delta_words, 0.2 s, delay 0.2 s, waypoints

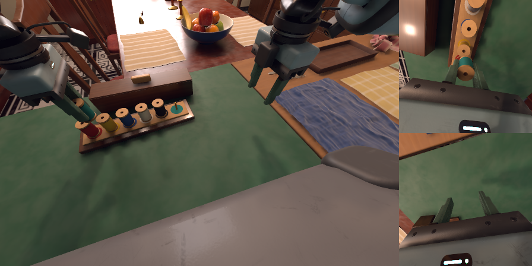R 159 230 278, -1 100 0, 37 0 -93, 60. L -282 239 218, 0 100 -1, 38 0 -93, 31. Base. Camera 1137, 0 84 54, 100 0 0

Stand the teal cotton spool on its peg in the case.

R right 0 cw 1 L right 67 down 2 near 9 tipaway 0 close 30 B499500500
